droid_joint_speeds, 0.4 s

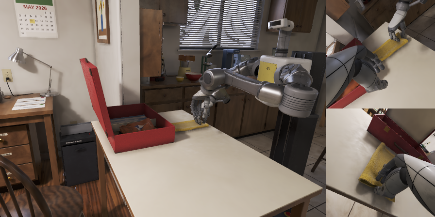R joints 56 41 -87 133 13 -82 87, 487 -11 18, 7 3 -100, 92 39 8, 16, tips 16 32 135, 24 65 135, 6 65 135, -11 65 131. L joints 49 75 -41 127 93 -64 -8, 542 248 158, -2 7 -100, -39 92 7, 30, tips 15 -27 134, 25 -74 135, 6 -74 135, -12 -74 132. Torso joints 651. Base. Camera 749 1310 522, -1 -95 -30, -100 0 3

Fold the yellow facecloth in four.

[0.01, -0.01, 0.02, -0.03, 0.02, 0.02, -0.01, 1.00, 0.001, 0.014, -0.003, -0.001, -0.018, 0.000, 0.000, -0.018, 0.000, 0.000, -0.015, 0.000, 0.00, 0.00, 0.00, 0.00, 0.00, 0.00, 0.00, 0.71, 0.000, 0.000, 0.000, 0.000, 0.000, 0.000, 0.000, 0.000, 0.000, 0.000, 0.000, 0.000, 0.000, 0.000, 0.000, 0.000]
